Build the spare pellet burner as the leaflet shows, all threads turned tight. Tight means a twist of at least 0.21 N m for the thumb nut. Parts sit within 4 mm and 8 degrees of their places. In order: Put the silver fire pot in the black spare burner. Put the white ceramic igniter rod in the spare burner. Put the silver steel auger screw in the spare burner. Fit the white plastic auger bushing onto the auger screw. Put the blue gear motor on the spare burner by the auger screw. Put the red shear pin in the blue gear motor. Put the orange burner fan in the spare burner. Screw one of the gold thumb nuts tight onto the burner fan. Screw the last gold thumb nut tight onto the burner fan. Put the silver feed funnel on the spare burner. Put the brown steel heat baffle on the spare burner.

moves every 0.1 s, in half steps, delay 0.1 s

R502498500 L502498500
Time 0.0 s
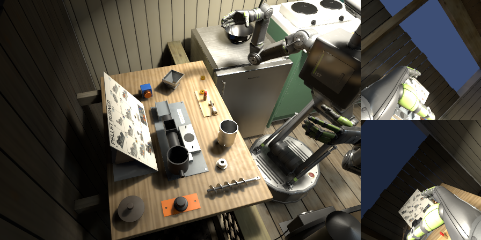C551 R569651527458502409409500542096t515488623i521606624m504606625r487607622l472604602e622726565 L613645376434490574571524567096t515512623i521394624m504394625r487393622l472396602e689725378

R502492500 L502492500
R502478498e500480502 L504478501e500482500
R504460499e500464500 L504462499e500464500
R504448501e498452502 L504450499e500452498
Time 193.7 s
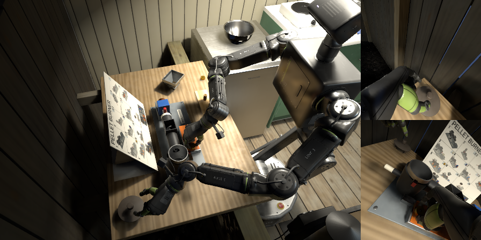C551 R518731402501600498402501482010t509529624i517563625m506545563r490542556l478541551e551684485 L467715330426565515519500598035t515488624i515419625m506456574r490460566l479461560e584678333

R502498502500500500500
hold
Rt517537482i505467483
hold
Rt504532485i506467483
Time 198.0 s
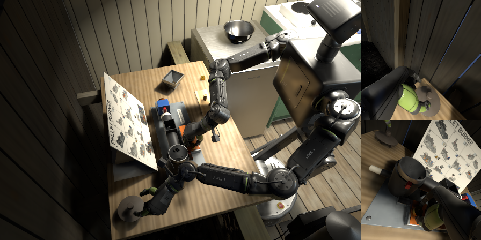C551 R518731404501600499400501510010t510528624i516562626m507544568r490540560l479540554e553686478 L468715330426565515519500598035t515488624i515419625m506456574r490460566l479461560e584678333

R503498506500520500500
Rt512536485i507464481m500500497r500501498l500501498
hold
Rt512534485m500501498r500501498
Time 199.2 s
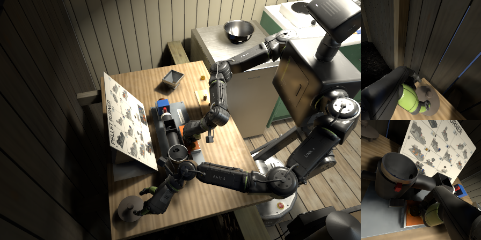C551 R516732407501600500403501523000t509549617i518547623m507545563r490543556l478541551e553686477 L467715330426565515519500598035t515488624i515419625m506456574r490460566l479461560e584678333

R512494479t507497501i503493496m500499504r500498504l501499502
R512494477496496500500t503478505i500517503m500500506r500497508l501498506
Rt502470505i499526503m500498508r500499505l501498507
Rt503473505i497525502m500499508r500500503
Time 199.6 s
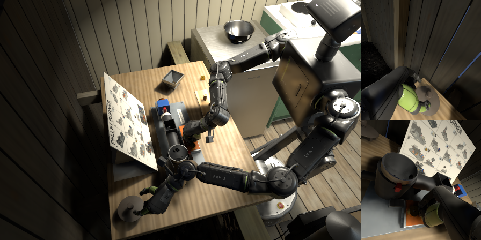C551 R517731407501600500403501523000t510544618i520556625m507544568r490541561l479540555e553686477 L467715331426565515519500598035t515488624i515419625m506456574r490460566l479461560e584678333

Rt505472505i497515500r500500502l500500503
Rt507471506i498504500r500500502
Rt510469506i499498499r500500502
Rt512467506r500500502
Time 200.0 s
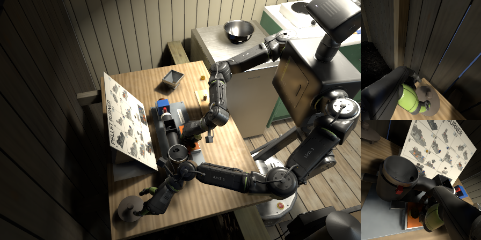C551 R516731406500600499403500523008t507536619i516576627m507543574r490541564l479539559e553686477 L467715330426565515519500598035t515488624i515419625m506456574r490460566l479461560e584678333

Rt515468505
Rt518469505i499499500r500499501
Rt512489501i499499500
R500498502t497510500
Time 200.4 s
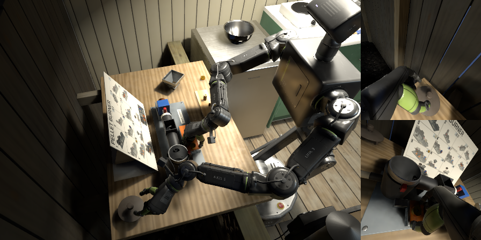C551 R518731404501600499402501521038t523505625i516573626m507543574r490540566l479539559e553686476 L468715329425565515519500598035t515488624i515419625m506456574r490460566l479461560e584678333

Rt492515500
R499498506500496500500t492513500
R502496502500482500500
R504496498500466500500
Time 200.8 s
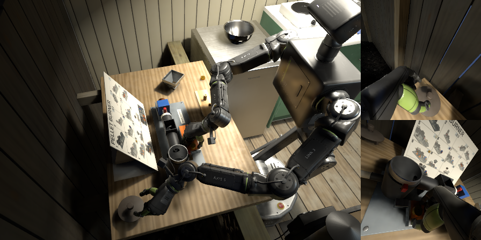C551 R518731404501600499402501519024t516519625i515573626m507543574r490540566l479539559e553686477 L467715330426565515519500598035t515488624i515419625m506456574r490460566l479461560e584678333

R502496498500452500500
R502496498500444500500
R502496500500440500500e491488547
R504496500500444500500
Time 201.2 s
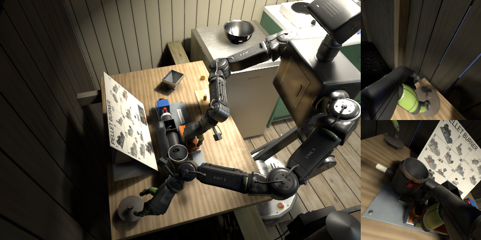C551 R518731403502600500402502483022t515521625i515573626m507543574r490540566l479539559e551685486 L468715330426565515519500598035t515488624i515419625m506456574r490460566l479461560e584678333

R502496500500456500500
R502496498498472500500
R502496500498488500500
hold
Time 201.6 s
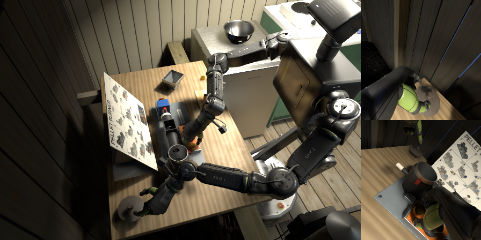C551 R518730403501600500410501455022t515521625i515573626m507543574r490540566l479539559e551683491 L468715330426565515519500598035t515488624i515419625m506456574r490460566l479461560e584678333

R502498502500500500500
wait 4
R504500504
hold
hold
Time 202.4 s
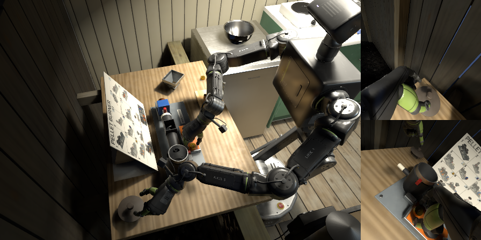C551 R518731403502600501411502455022t515521625i515573626m507543574r490540566l479539559e551684491 L468715330426565515519500598035t515488624i515419625m506456574r490460566l479461560e584678333

hold
R502500500t500506500i500493500
R502502498
Rt500506499i500493499
Rt499506499i500493499
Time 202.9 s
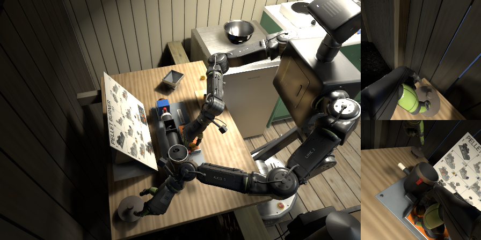C551 R518731403502600501410502455013t515526624i515566625m507543574r490540566l479539559e551684491 L468715330426565515519500598035t515488624i515419625m506456574r490460566l479461560e584678333

Rt500501499i500498499
Rt501514496i502485496m500500498r500500499l500500499
Rt503528490i505473489m500500497r500500497l500500497
R502496502500502500500t504537484i507464482m500500497l501500497
R502496502500516500500i506465483m500500497r500500497
R502496504500530500500m500500497r500500497l501501498
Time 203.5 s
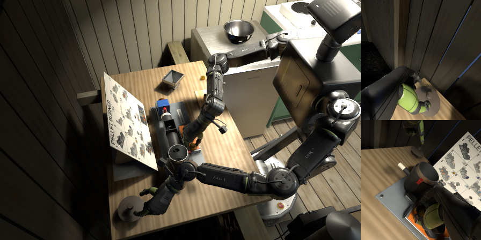C551 R518731402502600500407502462010t514529624i516564625m507543571r490540563l479539556e551684489 L468715330426565515519500598035t515488624i515419625m506456574r490460566l479461560e584678333

R499496506500534500500t505532487i505469486m500500497l501501498
R499496510500534500500t507535484i506466483m500500497r500500497l500500498e500498476
R499496512500534500500t509535484m500500497r500500497l500500498
R499496514502534500500t510535484m500500497l500500498
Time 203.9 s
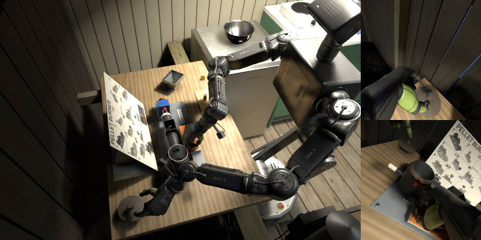C551 R518731402502600499401502485009t510529623i517564625m507544567r490540559l479540554e552685485 L468715329426565515519499598035t515488624i515419625m506456574r490460566l479461560e584678333

R499496514502522500500t511535484m500500497r500501497l500501498
R499496512502510500500
Rt511535484m500501498l500501498
hold
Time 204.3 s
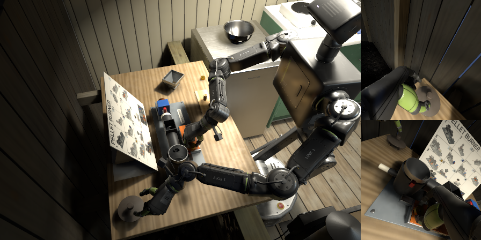C551 R518731403502600499400502492010t512529624i517564625m507544564r490541557l478541552e552685483 L468715330426565515519500598035t515488624i515419625m506456574r490460566l479461560e584678333

R499498508502504500500t511535484r500502499l500501499
R499498510500514500500
R501498512500524500500
R501498512502530500500
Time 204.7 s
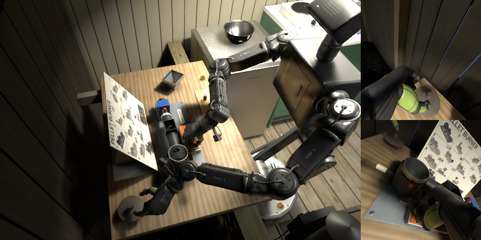C551 R518731403502600499400502503010t512529624i517564625m507545563r490542556l478542551e552686481 L468715330426565515519500598035t515488624i515419625m506456574r490460566l479461560e584678333

R501498512502532500500
R501498512502522500500t512536484i505467484m500501499
hold
hold
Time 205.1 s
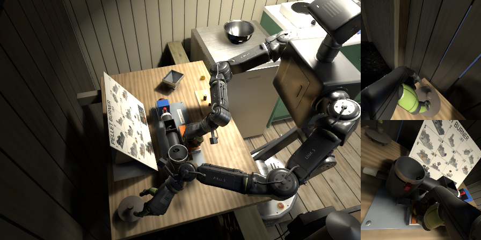C551 R518731404502600500401502514010t515528624i515562625m507545563r490542556l478542551e553686478 L468715330426565515519500598035t515488624i515419625m506456574r490460566l479461560e584678333

hold
R498498500500514500500i506470485
R498498498500526500500e503494474
R500498498498530500500e501488472
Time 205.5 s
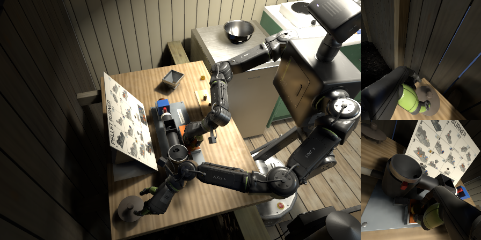C551 R518731405502600500403502526009t517529624i516560624m507545562r490542556l478542551e554686476 L468715330426565515519500598035t515488624i515419625m506456574r490460566l479461560e584679333

R498496498498530502500e499480474
hold
R496496496500508500500
hold
